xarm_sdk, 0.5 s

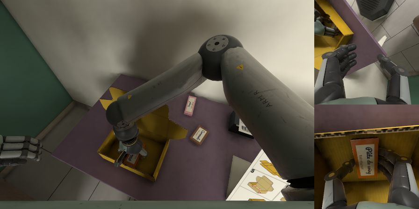R 344 101 21, 0 -1 -100, 38 93 -1, 51, tips 0 -35 145, 23 33 147, 0 33 147, -23 33 147. L 275 416 191, 14 -40 -91, -30 86 -42, 50, tips 0 35 145, 23 -33 147, 0 -33 146, -23 -33 146. Base. Head 0 52. Camera 128 3 655, 61 0 -79, 0 -100 0
right.set_servo_cartesian([344.5, 101.5, 21.2, -179.6, 0.0, 157.9])
right.set_gripper_position(341)
right.move_thumb(0.0, -35.0, 144.9)
right.move_index(23.0, 33.4, 146.6)
right.move_middle(0.0, 33.3, 146.7)
right.move_ring(-23.0, 33.0, 146.8)
left.set_servo_cartesian([274.5, 416.2, 191.0, -155.0, 0.2, -160.6])
left.set_gripper_position(336)
left.move_thumb(0.0, 34.9, 145.1)
left.move_index(23.0, -32.9, 146.7)
left.move_middle(0.0, -32.6, 146.4)
left.move_ring(-23.0, -32.9, 146.4)
base.move(0.0, 0.0, 0.0)
head.move(0.0, 52.1)

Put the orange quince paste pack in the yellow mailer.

right.set_servo_cartesian([344.3, 101.4, 21.4, -179.5, -0.1, 157.9])
right.set_gripper_position(473)
right.move_thumb(0.0, -46.0, 144.8)
right.move_index(23.0, 42.9, 146.7)
right.move_middle(0.0, 42.7, 146.8)
right.move_ring(-23.0, 43.0, 146.8)
left.set_servo_cartesian([274.5, 416.2, 191.0, -155.0, 0.3, -160.6])
left.set_gripper_position(334)
left.move_thumb(0.0, 34.9, 145.2)
left.move_index(23.0, -32.9, 146.8)
left.move_middle(0.0, -32.4, 146.5)
left.move_ring(-23.0, -32.7, 146.5)
base.move(-0.1, 0.2, 0.0)
